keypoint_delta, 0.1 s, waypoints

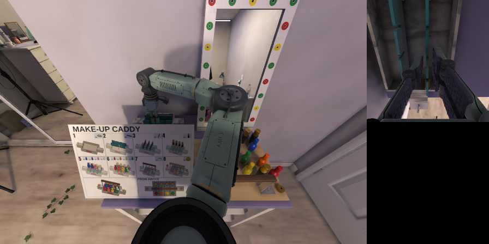R -158 476 518, -1 100 0, -2 0 -100, 15. Base. Camera 554, 0 70 72, 100 0 0

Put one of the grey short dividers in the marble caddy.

R549450450502500500502500500 B500500500
